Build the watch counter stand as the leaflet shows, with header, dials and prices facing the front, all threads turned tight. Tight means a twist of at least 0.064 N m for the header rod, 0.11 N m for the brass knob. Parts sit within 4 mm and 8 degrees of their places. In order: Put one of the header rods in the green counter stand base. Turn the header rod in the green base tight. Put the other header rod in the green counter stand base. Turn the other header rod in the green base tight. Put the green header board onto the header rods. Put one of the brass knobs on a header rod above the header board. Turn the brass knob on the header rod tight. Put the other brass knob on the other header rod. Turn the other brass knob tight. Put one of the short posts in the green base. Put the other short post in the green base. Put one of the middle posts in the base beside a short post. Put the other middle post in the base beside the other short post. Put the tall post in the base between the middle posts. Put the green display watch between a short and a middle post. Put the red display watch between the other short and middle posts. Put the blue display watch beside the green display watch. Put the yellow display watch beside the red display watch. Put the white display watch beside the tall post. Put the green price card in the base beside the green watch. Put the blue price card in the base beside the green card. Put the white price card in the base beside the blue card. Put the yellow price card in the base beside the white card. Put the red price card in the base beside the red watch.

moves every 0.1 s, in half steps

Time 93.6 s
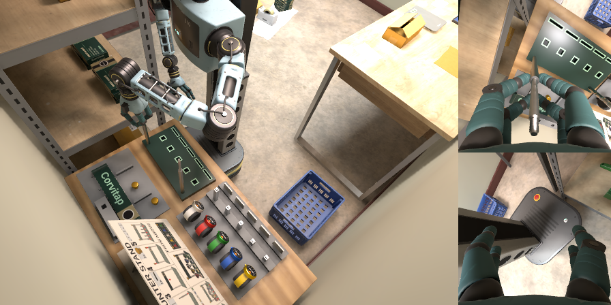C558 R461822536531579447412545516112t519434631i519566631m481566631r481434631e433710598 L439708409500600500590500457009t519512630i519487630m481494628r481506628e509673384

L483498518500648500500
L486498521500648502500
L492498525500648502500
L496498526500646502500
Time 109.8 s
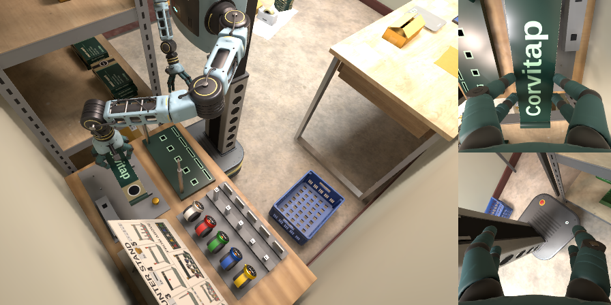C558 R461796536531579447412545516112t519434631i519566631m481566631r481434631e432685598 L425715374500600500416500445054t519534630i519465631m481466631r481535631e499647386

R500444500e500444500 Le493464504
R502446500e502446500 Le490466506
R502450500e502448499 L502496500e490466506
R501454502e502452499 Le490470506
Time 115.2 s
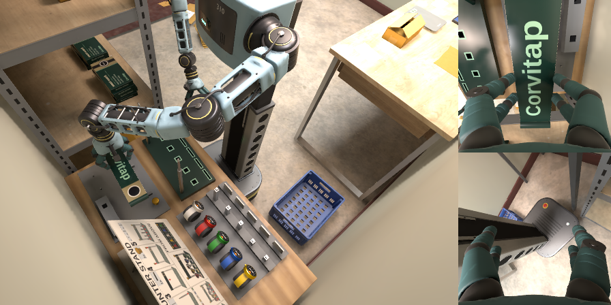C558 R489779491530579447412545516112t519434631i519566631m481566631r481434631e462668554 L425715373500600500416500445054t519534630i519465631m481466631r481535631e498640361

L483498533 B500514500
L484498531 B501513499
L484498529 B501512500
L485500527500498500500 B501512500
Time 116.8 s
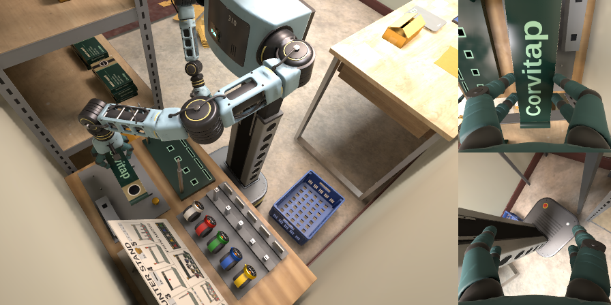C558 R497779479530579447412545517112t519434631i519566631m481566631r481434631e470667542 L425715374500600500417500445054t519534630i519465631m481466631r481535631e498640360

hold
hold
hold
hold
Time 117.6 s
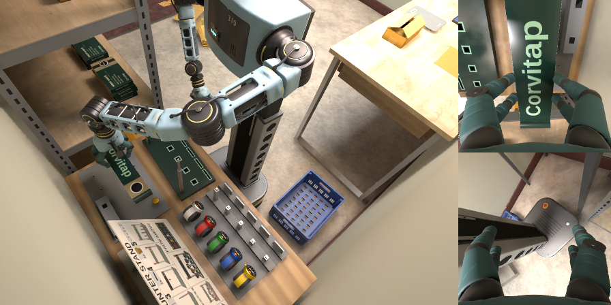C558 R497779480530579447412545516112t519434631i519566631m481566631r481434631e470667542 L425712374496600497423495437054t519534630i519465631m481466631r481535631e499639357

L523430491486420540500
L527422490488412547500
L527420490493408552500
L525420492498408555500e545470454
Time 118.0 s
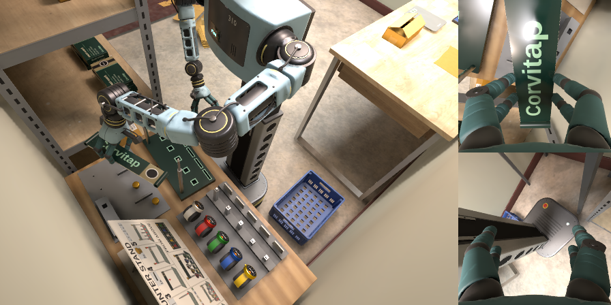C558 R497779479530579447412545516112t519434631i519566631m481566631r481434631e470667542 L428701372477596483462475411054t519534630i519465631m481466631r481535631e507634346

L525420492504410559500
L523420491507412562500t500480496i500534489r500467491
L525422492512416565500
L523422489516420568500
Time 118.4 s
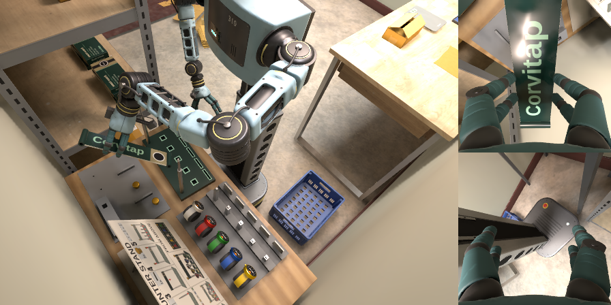C558 R497779480530579447412545516112t519434631i519566631m481566631r481434631e470668542 L431688370458585469517474405054t519534630i519465631m481466631r481535631e514631340

L525424490519424571500
L527426492521428573500
L532438496520436575500
L537450501516446576500
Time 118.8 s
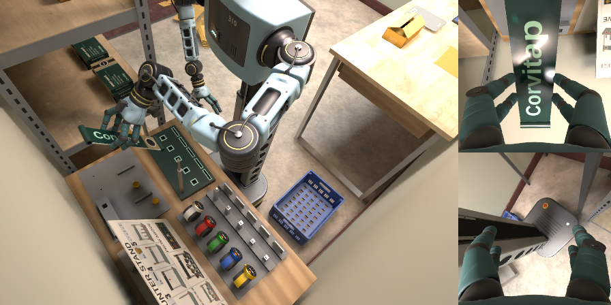C558 R497779479530579447412545516112t519434631i519566631m481566631r481434631e470668542 L434677369444572459555496417054t519534630i519465631m481466631r481535631e519633337

L546468507512454575500
L552482515508460574500
L555492518508464574500
L559498521510468573500
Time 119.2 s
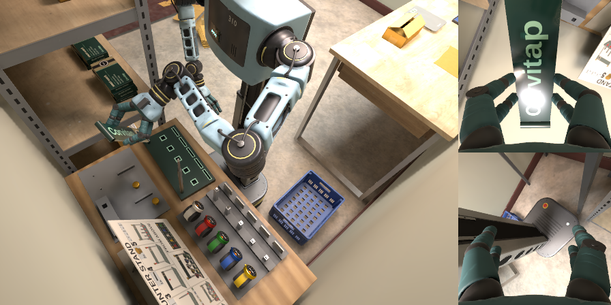C558 R497779479530579447412545517112t519434631i519566631m481566631r481434631e470668542 L441671370430545445570531436054t519534630i519465631m481466631r481535631e523640337

L559500521517470572500e509552515
L559500521521474571500
L559500521528478569500
L559500519532482568500e527560517
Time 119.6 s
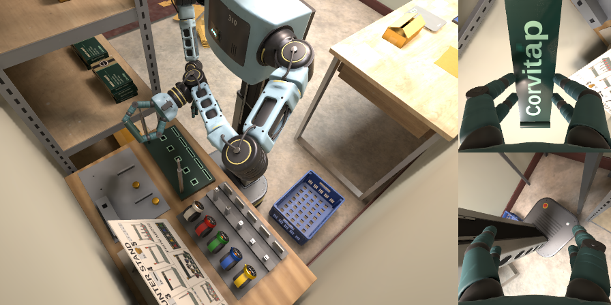C558 R497779479530579447412545517112t519434631i519566631m481566631r481434631e470667542 L450670373425523438560564451054t519534630i519465631m481466631r481535631e525649339

L559498519537486567500e547576520
L560496517539488566500e568588523
L560496517543494565500e588588526
L560498517544500563500e602580528
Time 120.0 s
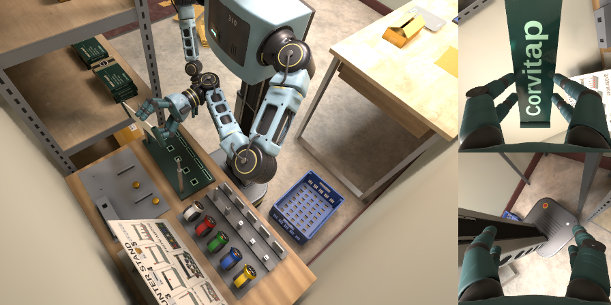C558 R497779480530579447412545517112t519434631i519566631m481566631r481434631e470667542 L459670376424509436534590472054t519535630i519465631m481466631r481535631e534661342

L556506514543504556500e601562524
L550518513539508549500
L539538510530508536500
L527556509520508526500
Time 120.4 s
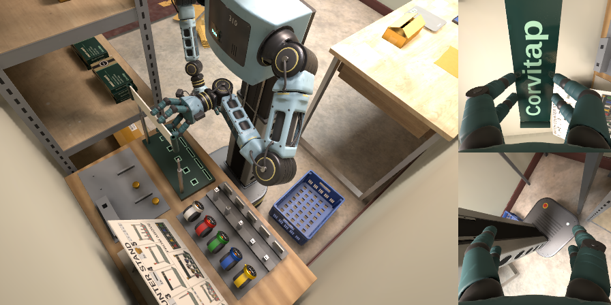C558 R497779480530579447412545517112t519434631i519566631m481566631r481434631e470668542 L467672378421502439507600494054t519535630i519465631m481466631r481535631e548669345

L513560505
L508554502
L504534501
L502518500502500500500
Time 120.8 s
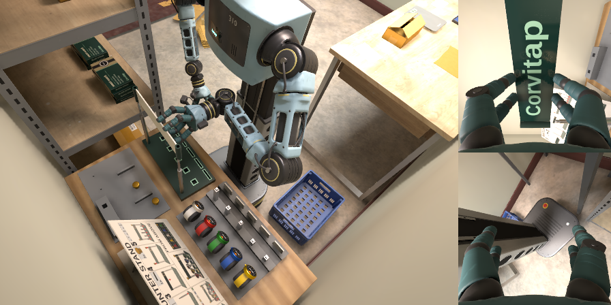C558 R497779479530579447412545517112t519434631i519566631m481566631r481434631e470668542 L469680379419499441501600498054t519535630i519465631m481466631r481535631e552671346

hold
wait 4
L502498499
hold
L503500497
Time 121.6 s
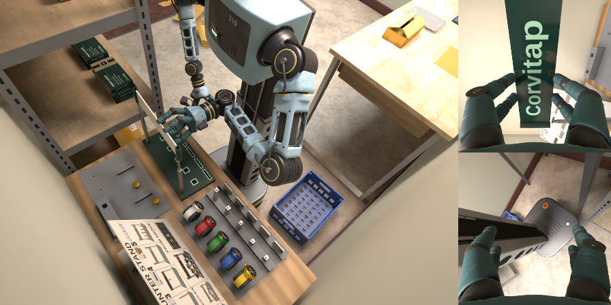C558 R497779480530579447412545517112t519434631i519566631m481566631r481434631e470668542 L469681379419500441501600499054t519535630i519465631m481466631r481535631e552671346

L502500499
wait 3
L501502502
L500504502
L499508504498500500500
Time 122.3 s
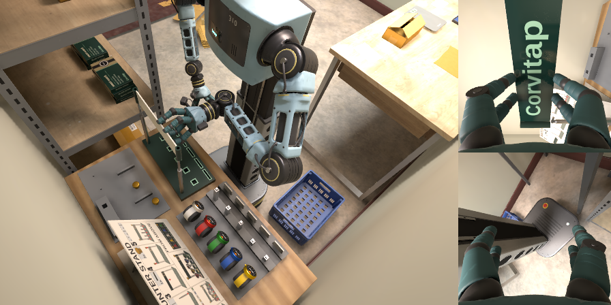C558 R497779480530579447412545517112t519434631i519566631m481566631r481434631e470668542 L469682379419500441501600499054t519535630i519465631m481466631r481535631e552671346

L499514504
L500518502
L500516500
L502514500
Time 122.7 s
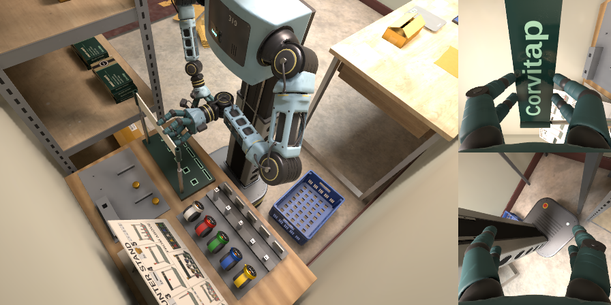C558 R497779480530579447412545517112t519434631i519566631m481566631r481434631e470668542 L468684379419499441501600498054t519535630i519465631m481466631r481535631e552672347

L502508500
hold
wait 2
L502504500
L502512500e494500500
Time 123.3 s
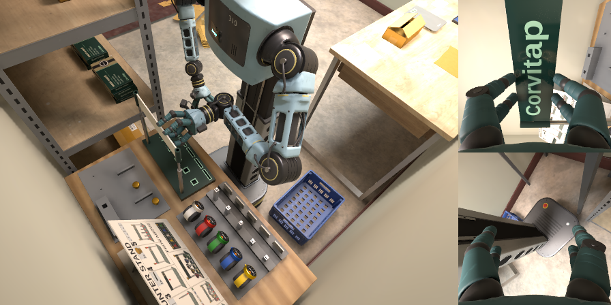C558 R497779480530579447412545517112t519434631i519566631m481566631r481434631e470668542 L468685379419500441501600498054t519535630i519465631m481466631r481535631e552672347

L502524500e495502505
L502536500e496506507
L504546501e499510510
L504552501e499512512
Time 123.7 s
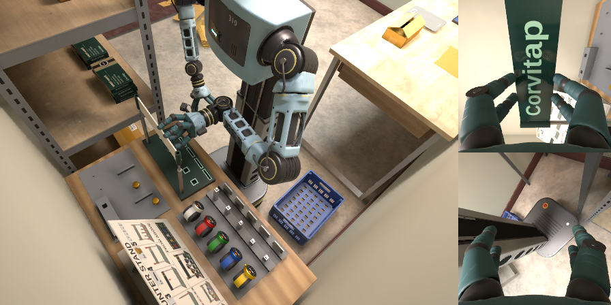C558 R497779480530579447412545517112t519434631i519566631m481566631r481434631e470667542 L468690379419499441501600498054t519535630i519465631m481466631r481535631e551673348

L504552499e499510512
L504548501t500484498i500527493m500525494r500474494
L504540501t500495500i500509499m500509499r500491499
L504528501t500501500i500499500m500499500r500501500
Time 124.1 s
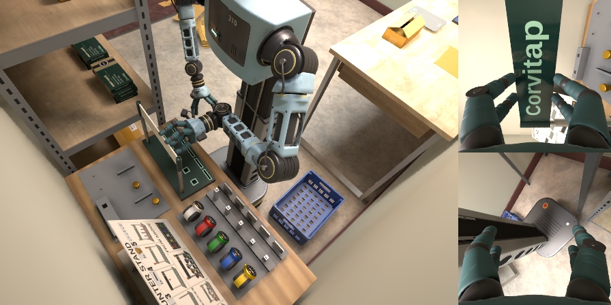C558 R497779480530579447412545517112t519434631i519566631m481566631r481434631e470667542 L468698379419499441501600498055t519535631i519465631m481465631r481536631e551674350

L504516501t500503500i500497500m500497500r500503500
Lt500504500i500495500m500495500r500504500
Lt500508500i500492500m500491500r500508500
Lt500506500i500493500r500506500
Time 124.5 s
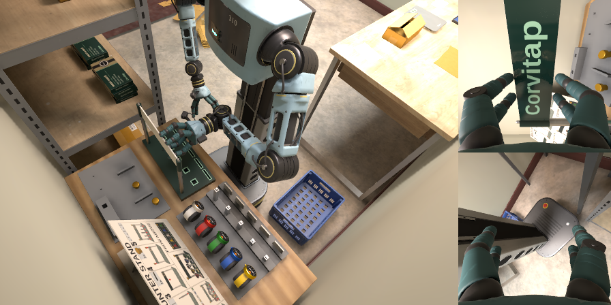C558 R497779480530579447412545517112t519434631i519566631m481566631r481434631e470667542 L468700379419499441501600498065t519541631i519459631m481460631r481541631e551675351

L509500504i500496500m500496500
L520500509i500499500r500501500
L542494515
L564488514t500493500i500507500m500506500r500494500
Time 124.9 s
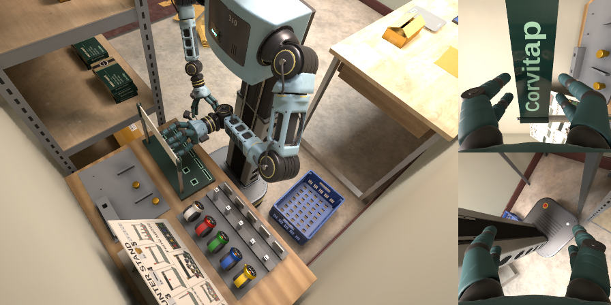C558 R497779480530579447412545517112t519434631i519566631m481566631r481434631e470667542 L471700380419500441501600498072t519544631i519455631m481456631r481544631e552675351

L590474496t500487500i500513500m500512500r500488500
L608462474t500488500i500513500m500512500r500488500e590460469
L611452444t500495500i500511500m500511500r500489500e604432454
L601444420t500495500i500505500m500505500r500495500e604406446
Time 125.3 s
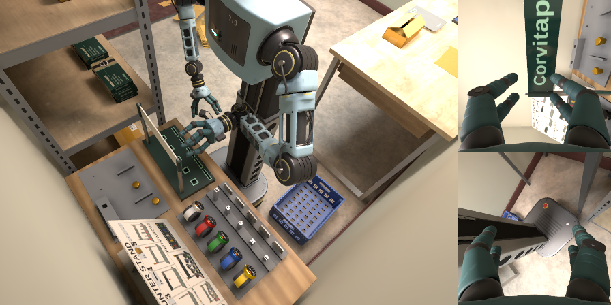C558 R497779480530579447412545516112t519434631i519566631m481566631r481434631e470668542 L486696378419500441502600499047t519532631i519468631m481468631r481532631e565670347

L565444397t500499500i500501500m500501500r500499500
L523448378t500493499i500509498m500509498r500491498
L477456364t500499500i500501500m500501500r500499500
L444460354t500493499i500511498m500511498r500489498
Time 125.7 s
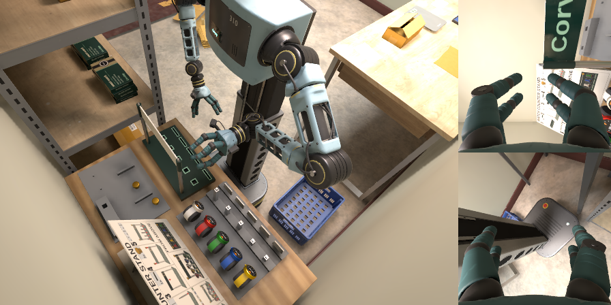C558 R498779479530579447412545516112t519434631i519566631m481566631r481434631e470667542 L492687360419500441501600498037t519527630i519474630m481473630r481526630e577652338

L427464347t500501501i500498501m500499501r500502501
L420464344
L421466346
L425466355r500502500
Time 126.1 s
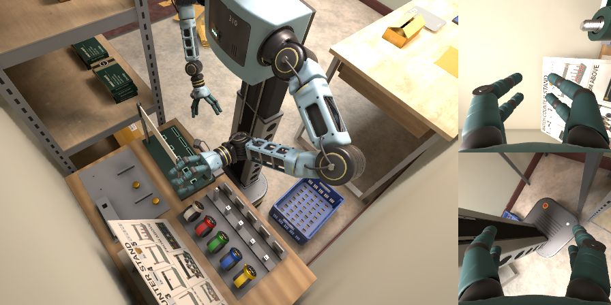C558 R497779479530579447412545517112t519434631i519566631m481566631r481434631e470667542 L480682336419499441501600498038t519528631i519473631m481473631r481527631e580641335

L439472381
L456478414m500499500
L473486450
hold
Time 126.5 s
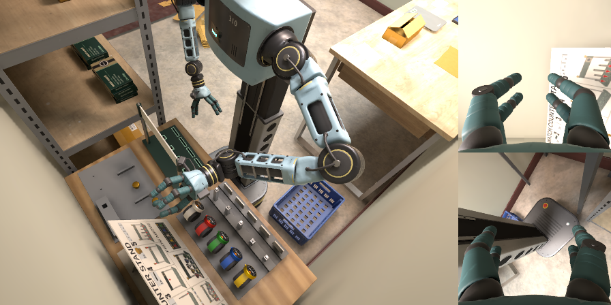C558 R497779479530579447412545517112t519434631i519566631m481566631r481434631e470667542 L472679319419499441501600498039t519528631i519472631m481472631r481528631e579639333

hold
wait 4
L500500502
hold
hold
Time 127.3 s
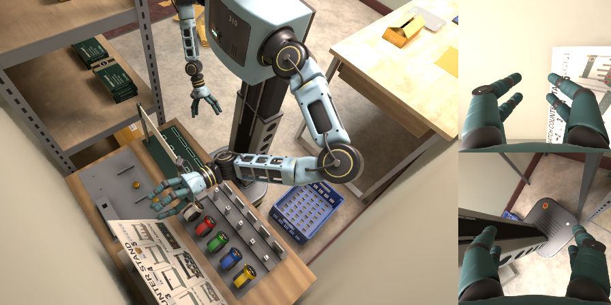C558 R497779479530579447412545517112t519434631i519566631m481566631r481434631e470667542 L471678318419500441501600498039t519528631i519472631m481472631r481528631e578639333

hold
B501500500
B507503501
B515506501
B517507501
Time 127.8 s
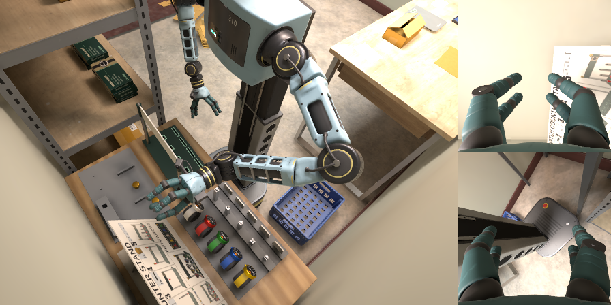C558 R496779478530579446412545516112t519434631i519566631m481566631r481434631e468667539 L470677317419499441501600498039t519528631i519472631m481472631r481528631e577639331

B511504501
hold
L506494510
hold
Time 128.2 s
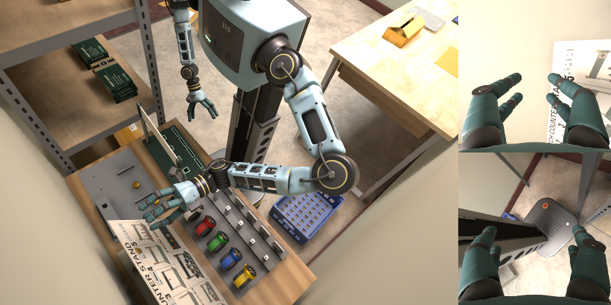C558 R494779474531579447412545516112t519434631i519566631m481566631r481434631e466667537 L468679312420500441501600498039t519528631i519472631m481472631r481528631e575639328

hold
hold
hold
hold
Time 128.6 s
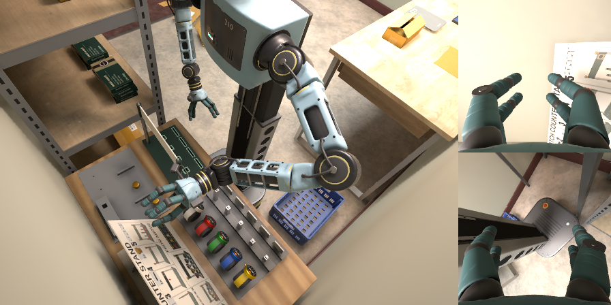C558 R494779474530579447412545516112t519434631i519566631m481566631r481434631e466667537 L468678313420500441501600498039t519528631i519472631m481472631r481528631e575639329

hold
hold
hold
Le495494497
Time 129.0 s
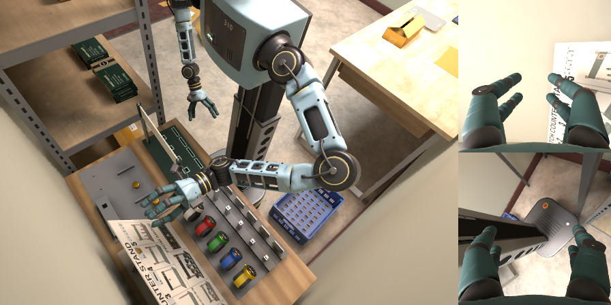C558 R494779474530579447412545516112t519434631i519566631m481566631r481434631e466667537 L468678313420500441501600498039t519528631i519472631m481472631r481528631e575639329

Le489488493
Le482480489
Le478478488
Le479472486
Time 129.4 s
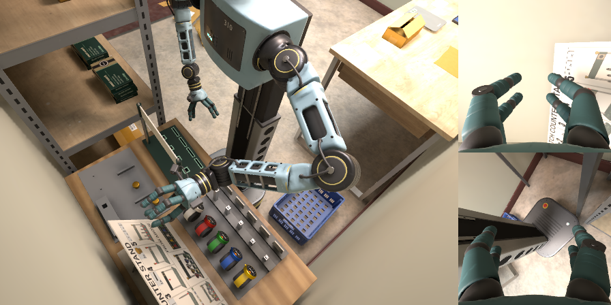C558 R494779474530579447412545516112t519434631i519566631m481566631r481434631e466667537 L468678313419499441501600498039t519528631i519472631m481472631r481528631e573636327

Le474474487
Le472470487
Le470468486
Le464466487
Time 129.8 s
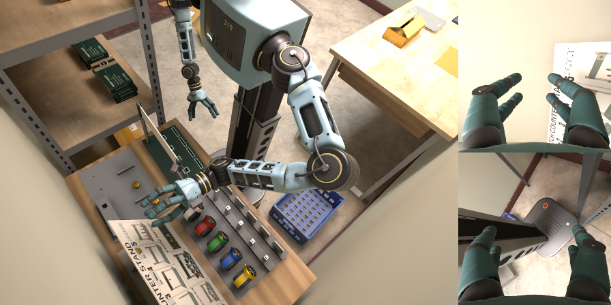C558 R494779474530579447412545516112t519434631i519566631m481566631r481434631e466667537 L468678313419499441501600498039t519528631i519472631m481472631r481528631e569632325

Le462462486
hold
Le475480494
hold
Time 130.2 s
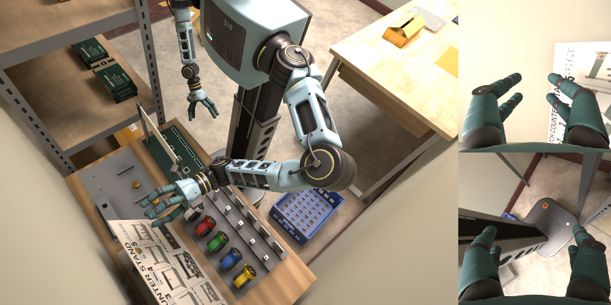C558 R494779474531579447412545516112t519434631i519566631m481566631r481434631e466667537 L468678313419499441501600498039t519528631i519472631m481472631r481528631e564627323

hold
hold
hold
L499500504502500500500
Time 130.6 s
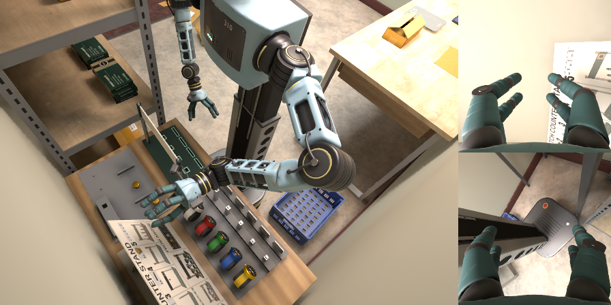C558 R494779474531579447412545516112t519434631i519566631m481566631r481434631e466668537 L468678313420500441501600498039t519528631i519472631m481472631r481528631e563626323

L489508510509494498500e484508498
L473520518521488497500e466518496
L448540534541474492500e431536495
L428560550559464486500e402546498
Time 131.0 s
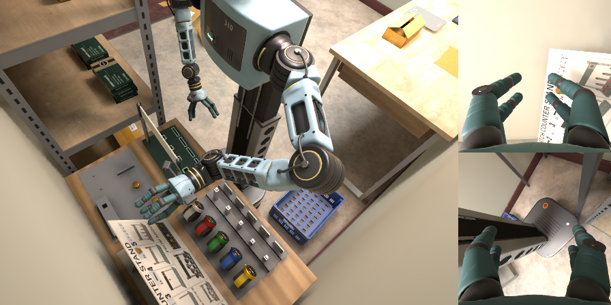C558 R494779474530579447412545516112t519434631i519566631m481566631r481434631e466668537 L464681315423506436502600508039t519528631i519472631m481472631r481528631e558629323

L426582564576458478500e387548505
L438596573584458472500e390540511
L466608578587460464500e410530514
L490614580586462460500e428524515
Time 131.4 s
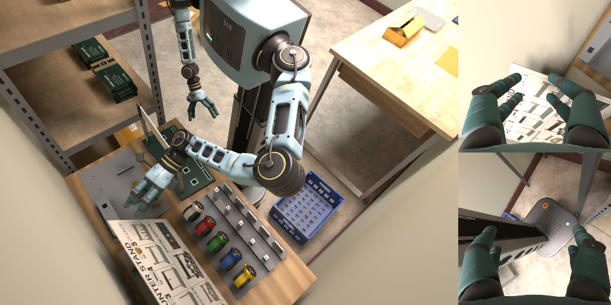C558 R494779474531579447412545516112t519434631i519566631m481566631r481434631e466667537 L454696325442544431508587549040t519528631i519472631m481472631r481528631e541636324

L509620577586466456500e444526517
L516622574585468451500e450526518
L519622571582472446500e451528521
L517620570581474442500e444534527
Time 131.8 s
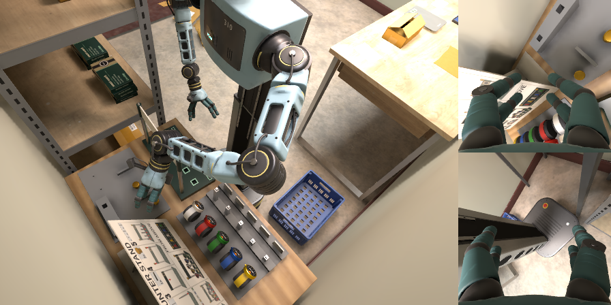C558 R494779474530579447412545516112t519434631i519566631m481566631r481434631e466667537 L457720338475586456515548587040t519528631i519472631m481472631r481528631e532640327

L516616566575480439500e437542536
L513608563571484442500e433550545
L510586552558490451500
L509564539542494465500
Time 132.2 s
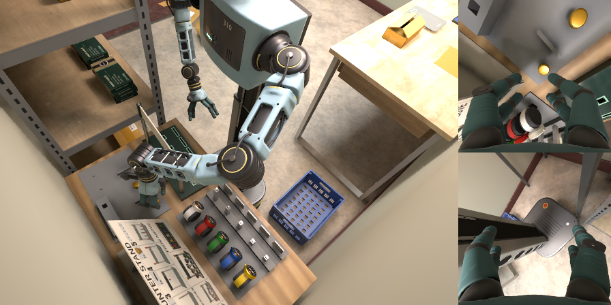C558 R494779474531579447412545516112t519434631i519566631m481566631r481434631e466667537 L459737348508599490516509598040t519528631i519472631m481472631r481528631e522647333

L507536522526498480500
hold
L503506503505500497500
hold
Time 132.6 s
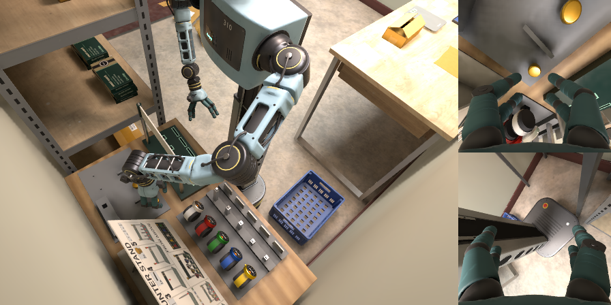C558 R494779474531579447412545516112t519434631i519566631m481566631r481434631e466667537 L459740350514599498516500599040t519528631i519472631m481472631r481528631e518650337

hold
hold
L504506501
L506514500t500499500i500501500m500501500
L508530500t500494499i500508499m500508499r500493499
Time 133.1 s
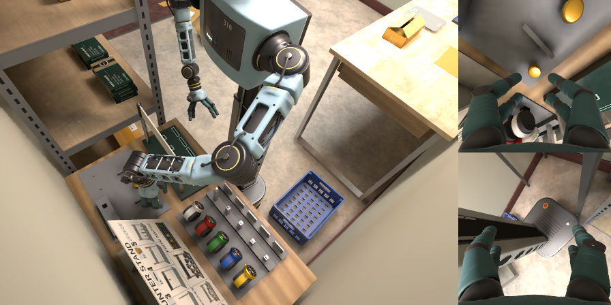C558 R494779474531579447412545516112t519434631i519566631m481566631r481434631e466667537 L460741350514599498516500599039t519527631i519473631m481472631r481528631e518651337

L511540499t500497500i500503500m500503500r500497500
L510542501t500494498i500509498m500509498r500491498
L508534500t500495500i500504500m500505500r500495500
L506522500i500504500
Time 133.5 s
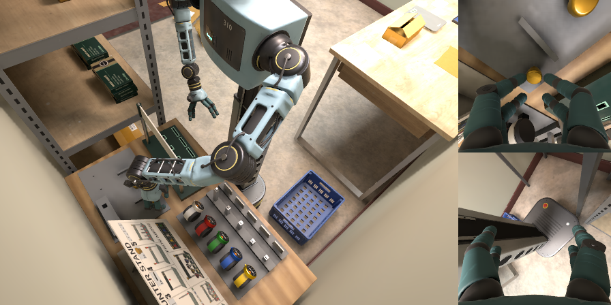C558 R494779474531579447412545516112t519434631i519566631m481566631r481434631e466667537 L461748350514599498515500599024t519520630i519480630m481480630r481520630e518654339

Lt500497501i500503501m500503501r500497501
Lt500496501i500504501m500504501r500497501
L502502500t500501500i500499500m500504500r500496500
Lt500495498i500507498m500507498r500494498
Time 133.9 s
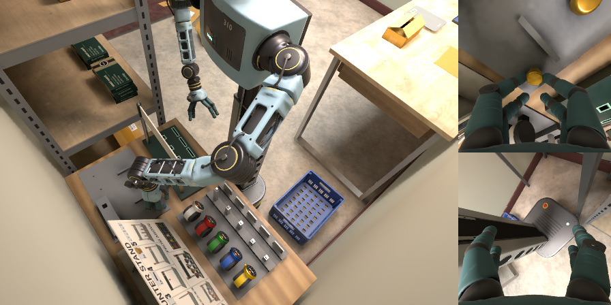C558 R494779474531579447412545516112t519434631i519566631m481566631r481434631e466667537 L461748350514599498516500599023t519519631i519481631m481484631r481517631e518655339

Lt500486494i500521491m500518491r500482492
Lt500479490i500531484m500527484r500473485
Lt500480491m500522487
Li500530485m500516491r500483491
